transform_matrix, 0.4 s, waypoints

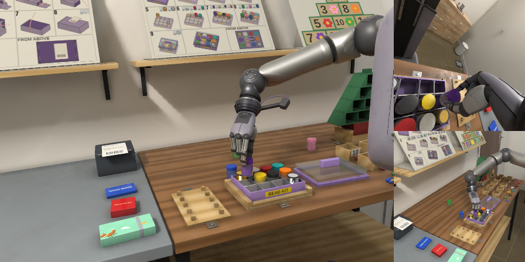R 442 -12 97, 0 0 -100, -50 87 0, 15, tips 12 19 104, 13 57 106, 5 37 54, -9 35 49. Base. Camera -98 452 367, 83 -50 -26, -53 -84 -7
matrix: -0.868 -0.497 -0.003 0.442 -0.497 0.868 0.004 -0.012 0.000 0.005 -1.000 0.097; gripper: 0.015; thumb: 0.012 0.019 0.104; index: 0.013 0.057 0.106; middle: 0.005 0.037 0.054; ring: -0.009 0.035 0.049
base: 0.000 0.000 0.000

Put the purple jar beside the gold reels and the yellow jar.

matrix: -0.868 -0.497 -0.003 0.442 -0.497 0.868 0.004 -0.012 0.001 0.004 -1.000 0.066; gripper: 0.000; thumb: 0.013 0.028 0.103; index: 0.013 0.049 0.103
